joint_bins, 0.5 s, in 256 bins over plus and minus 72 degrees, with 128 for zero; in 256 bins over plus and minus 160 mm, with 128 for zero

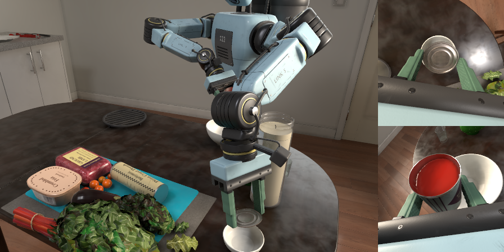R joints 92 -5 -106 116 44 -28 60, 190 242 135, -13 80 -58, 99 6 -13, 64. L joints -61 121 22 56 112 -63 84, 433 687 92, -3 26 -97, 99 14 1, 62. Torso joints 187. Camera 704 1031 483, -36 -83 -43, -92 40 0

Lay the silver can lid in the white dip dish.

128 128 128 128 128 128 128 125 118 129 130 127 130 136 130 120 128
